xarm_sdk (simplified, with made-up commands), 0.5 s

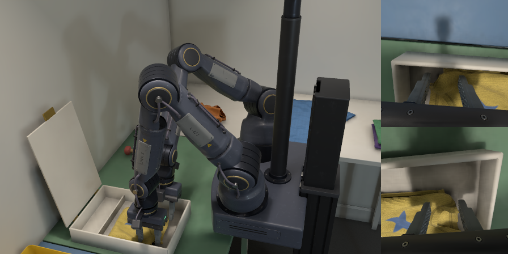R 316 181 48, 2 14 -99, -100 0 -2, 46. L 318 298 47, 3 0 -100, 100 0 3, 46. Base. Camera -115 1131 984, 28 -82 -50, -95 -30 -3
right.set_servo_cartesian([316.3, 181.3, 47.9, -178.6, 7.9, -89.9])
right.set_gripper_position(356)
left.set_servo_cartesian([318.3, 297.5, 47.5, 178.4, 0.2, 89.9])
left.set_gripper_position(354)
base.move(0.0, 0.0, 0.0)

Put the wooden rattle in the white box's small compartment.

right.set_servo_cartesian([320.4, 181.0, 98.1, -180.2, 8.1, -89.9])
left.set_servo_cartesian([322.3, 297.5, 98.5, 179.8, 0.2, 89.9])
base.move(0.1, 0.0, 0.0)
